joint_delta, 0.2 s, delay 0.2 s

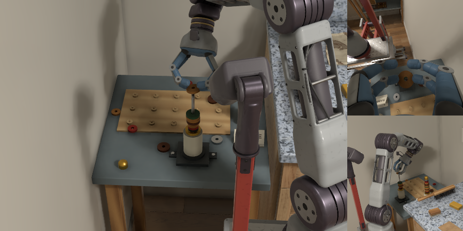R joints -31 20 98 28 98 -54, 595 311 242, -70 13 -71, 18 98 0, 16, tips 19 -21 129, 18 12 128, -18 22 131, -18 -21 131. Torso joints 299. Camera -563 249 1118, 77 7 -64, 8 -100 -2

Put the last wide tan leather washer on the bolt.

R500508509499485492499t500500500i500499500m500491496r500509496
